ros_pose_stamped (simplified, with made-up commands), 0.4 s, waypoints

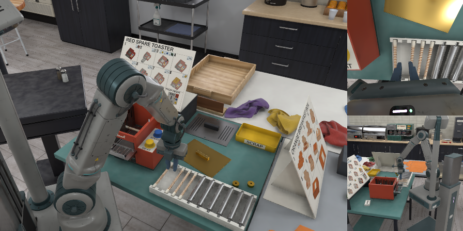R 414 135 82, -1 0 -100, 75 -67 -1, 18. Base. Camera 136 -634 913, 28 77 -58, 94 -35 0
pose: {position: {x: 0.4137, y: 0.1350, z: 0.0824}, orientation: {x: -0.913, y: -0.408, z: 0.002, w: 0.003}}
gripper: {position: 0.0182}
base: {forward: 0.0000, left: 0.0000, turn_left: 0.000}

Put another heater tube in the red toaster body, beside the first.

pose: {position: {x: 0.4190, y: 0.1093, z: 0.0606}, orientation: {x: -0.939, y: -0.345, z: 0.002, w: 0.000}}
